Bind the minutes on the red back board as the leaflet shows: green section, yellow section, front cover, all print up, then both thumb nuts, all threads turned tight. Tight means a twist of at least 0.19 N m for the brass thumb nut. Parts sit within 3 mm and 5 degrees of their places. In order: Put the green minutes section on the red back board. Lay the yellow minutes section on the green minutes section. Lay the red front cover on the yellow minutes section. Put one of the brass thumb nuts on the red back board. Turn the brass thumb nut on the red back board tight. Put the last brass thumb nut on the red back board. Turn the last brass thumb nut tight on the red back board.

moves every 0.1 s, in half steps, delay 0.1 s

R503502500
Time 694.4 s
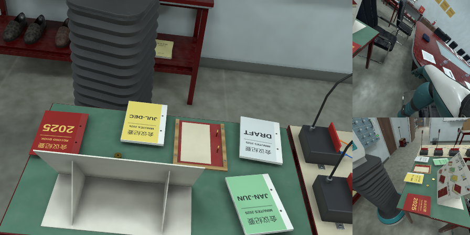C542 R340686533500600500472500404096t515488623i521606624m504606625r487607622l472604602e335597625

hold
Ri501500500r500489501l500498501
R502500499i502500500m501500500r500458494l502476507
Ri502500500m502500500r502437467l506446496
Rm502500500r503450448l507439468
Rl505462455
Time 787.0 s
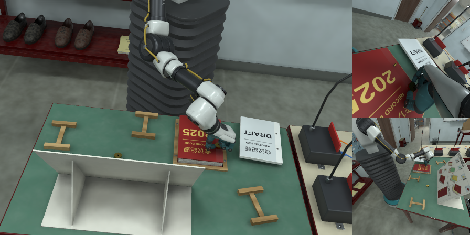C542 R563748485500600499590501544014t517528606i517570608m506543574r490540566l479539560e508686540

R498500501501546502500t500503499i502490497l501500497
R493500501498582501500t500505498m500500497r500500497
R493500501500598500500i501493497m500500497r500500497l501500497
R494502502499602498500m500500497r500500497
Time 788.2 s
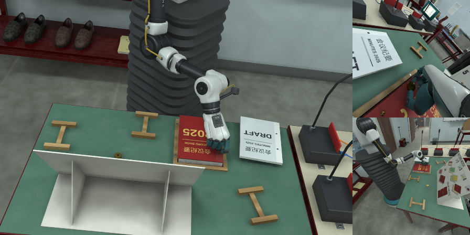C542 R561748486500600502522502402009t517530605i518565607m506544563r490541557l479540552e510703573

R501500504497618500500
R503500503498620501500m500501499r500501499l500501499
R504500502498618501500
R504500502498618501500
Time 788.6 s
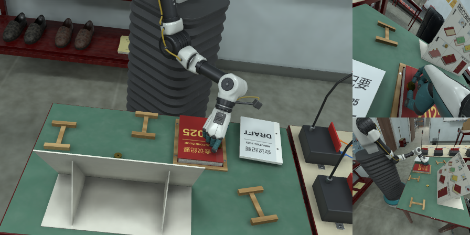C542 R561748487501600501443502418010t517530606i518564607m506545563r490542556l478541551e528697569

R503500500498618501500
R503500500500614503500i501496499r500501500
R500500500500598503500t500501500i500499500
R500500500498578501500t500499500i500501500r500499500
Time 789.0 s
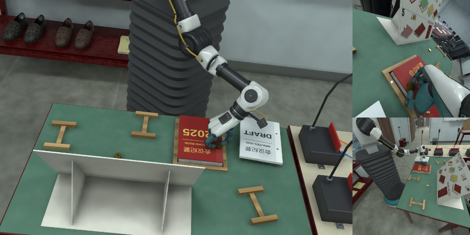C542 R562748487501600500402501483010t517530606i518565607m506545562r490543556l478542551e543682554

R497500500498548501500t500496500i499503500r500499500
Rt500496500
R497500500
hold
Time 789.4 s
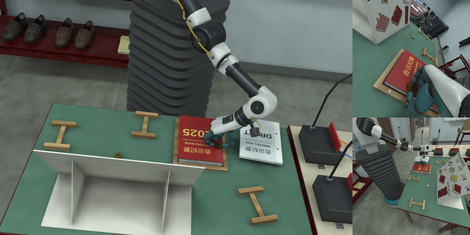C542 R562748487500600500401500510015t516526606i517567607m506545562r490542556l478542551e547676548

hold
R500500500500474500500
R498500501500444500500
R498502504500416500500
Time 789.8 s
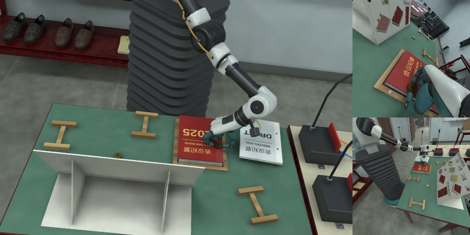C542 R562747486500600500400500499016t516526606i517568607m506545562r490542556l478542551e543682553

R498502501499398498500
R498502501499388498500i500501500m500499503r500499502l500499502
R497500500499384498500t501499500m500499506r500499504l501498505
R497500500499384498500m500499506
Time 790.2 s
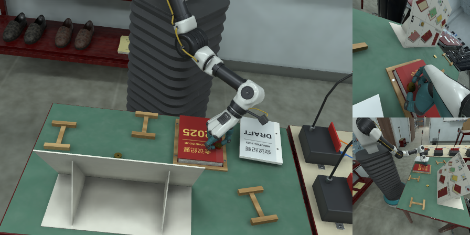C542 R562747486501600501426501433016t516526606i517568607m506545564r490541557l478541552e529697568

R497502497497382500500m500499505
R500502497497382500500m500499505r500500502l500500504
R503500497499382498500
R503500497499386498500m500500503r500500502l500500502
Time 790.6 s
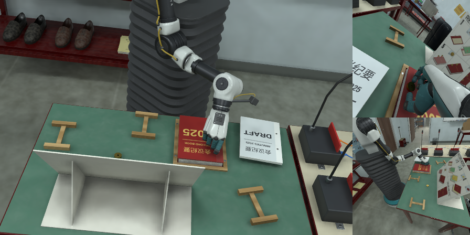C542 R561747486499600501499501400016t517525606i517568607m506543571r490541561l478539557e511703573

R503500497500390497500r500500502l500500501
R504500499500394497500m500500501r500500502
R504500499500396497500m500500501r500500502l501500501
R504500499502398499500t500500501r500500502
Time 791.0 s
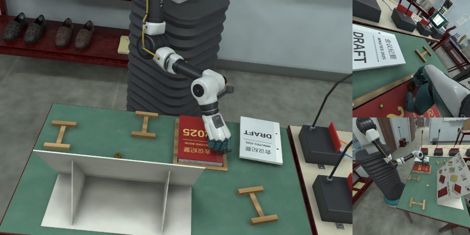C542 R562748485499600500569501428016t517525606i517568607m506543573r490541563l478539559e496700564

R504500499502398499500r500500502
R506500500503398497500t500505500i500496500
R504500502503398497500i500496501
R504500502503398497500i500496501
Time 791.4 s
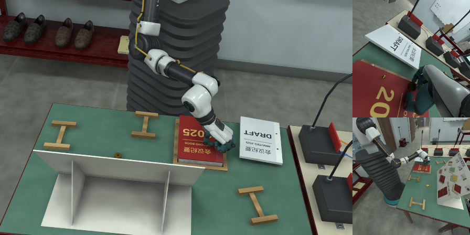C542 R562748485499600499600501491013t517527606i517567607m506543574r490541565l479539559e497693549

R504500502502406499500i500501500
R503500503502422499500t500499500i500498499
R501500504502472499500t500501499i501496498m500500498r500500498l500500498
R501500502500528500500t500504498i501494498m500500497r500500497
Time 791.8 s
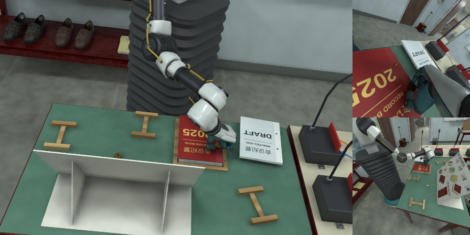C542 R563747485500600500587500549011t517528606i517566607m506543574r490541566l479539559e508686540

R496502501501572502500m500500497l500500497
R496500501500592500500t501506498i501494498m500500497r500500497
R496500501500600500500m500500497r500500497l501501498
R497502503500604500500m500500497l501501498
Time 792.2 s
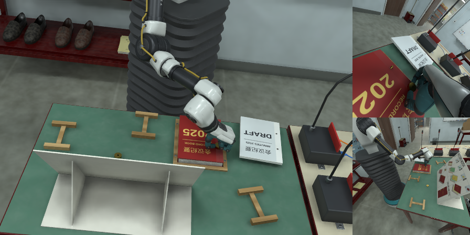C542 R562747485499600500600501501010t517530606i518565607m506543570r490540562l479540556e496694550

R497502503500604500500m500500497r500500497l500501498
R497502503497604500500m500500497l500500498
R497502503498604501500m500500497r500501497l500500498
R497502503498604501500
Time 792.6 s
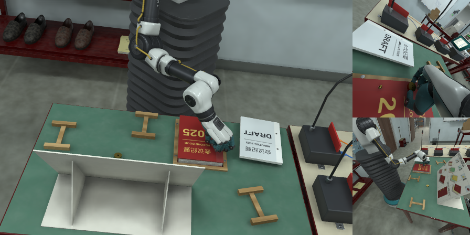C542 R562747485500600501575500434009t518530606i518565607m506543566r490540559l479540553e497701565

R497502503498606501500m500501498l500501498
R498500504498610501500m500501498r499501499
R500500506498614501500
R501500504500618503500
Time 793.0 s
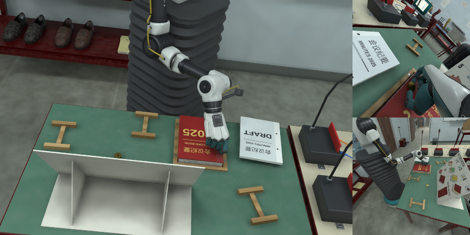C542 R561748485501600501509501400010t518530606i518564607m506544563r490542557l478541551e512703574

R501500504500618503500m500501500r500501499
R501500504498616501500
R501500502498616501500
R501500502500614500500
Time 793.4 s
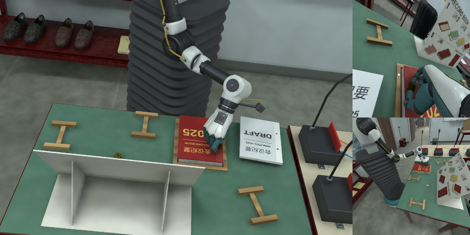C542 R562748486501600500432501426010t518530606i518564607m506545563r490543556l478541551e531695567

R501500502500614500500t500504498
R501500502501604502500t500502499i500497499
R501500502501586502500t501500500i500501500
R498500501502558499500t500497500i500502500
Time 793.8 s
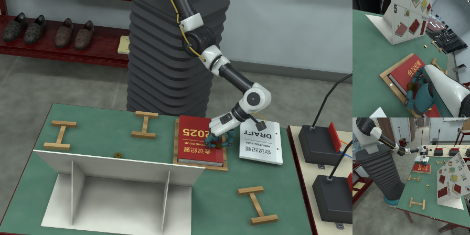C542 R562748486500600500400500493010t518529606i518564607m506545563r490543556l478541551e545679551

Rt500495502i500504500
Rt500496501
Rt500498499
R501502502500500500500
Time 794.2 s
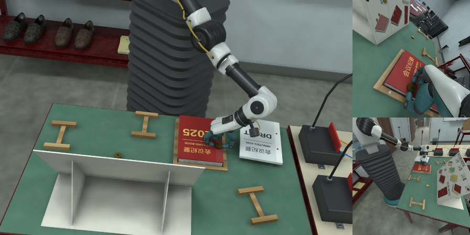C542 R562747486500600500401500511017t517525608i518568607m506545563r490543556l478541551e547675548

hold
hold
R501500502499472498500m500499502r500499502l500499501
R500500503499442498500m500499505r500499504l500499503
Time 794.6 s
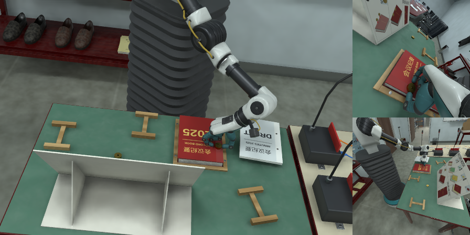C542 R562747486500600500400500510017t518524606i518568607m506545563r490543556l478541551e546677549

R497504505500414500500m500500506l500499503
R497500500500398500500i499501500m500500506r500499506l501499505
R498502501500388500500m500500505l500500503
R498502501499384498500m500499504r500499505l500500503
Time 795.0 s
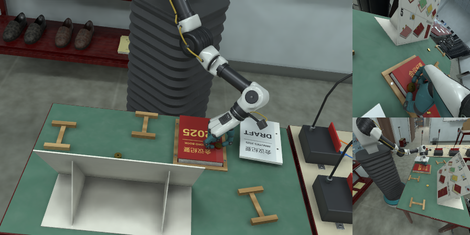C542 R562747486501600501414501449017t518524606i517569607m506544570r490541562l478540556e533694565

R497502500497384500500m500499503r500500502
R499502498497382500500r500500502l500500502
R502502499499382498500
R502500499499382498500
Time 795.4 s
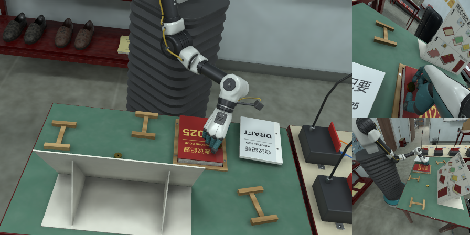C542 R562747486500600501479501402017t517524606i517569607m506543574r490540565l478540558e515702574

R502500499499386498500l501499501
R503502497499390498500
R503502497500394497500
R504500499502396499500
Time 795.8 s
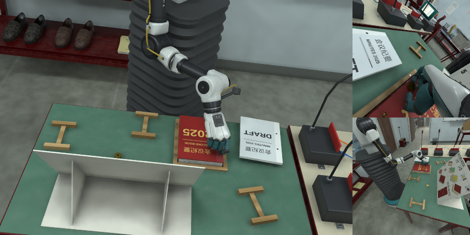C542 R562747485499600500555500417017t517524606i517569607m506543574r490540566l479539559e499702567

R506500500502398499500
R506500500502398499500
R503502500503398497500t500505500i501495500
R504500502503398497500
